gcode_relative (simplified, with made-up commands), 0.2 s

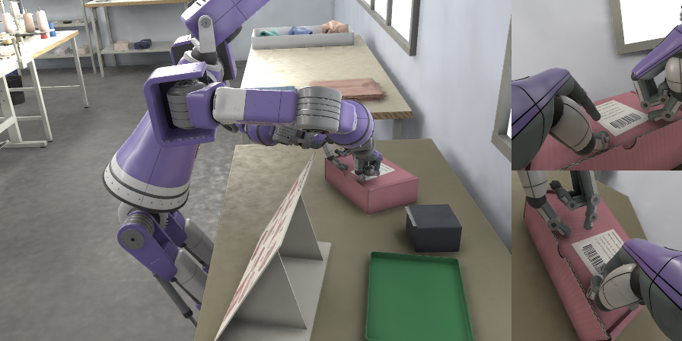R 516 -4 874, -2 -5 -100, 55 83 -6, 0, tips 26 61 107, 21 42 63, 6 40 64, -10 38 59. L 488 98 896, 55 -38 -75, -84 -23 -50, 9, tips 16 -32 123, 15 -66 126, 6 -44 74, -10 -40 66. Base. Camera 246 -1370 1579, -3 90 -43, 100 1 -5

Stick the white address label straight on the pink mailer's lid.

T1 G91 G1 X3.0 Y1.8 Z0.3
T2 G91 G1 X0.0 Y0.0 Z0.0 A0.0 B0.0 C0.0 S44.7
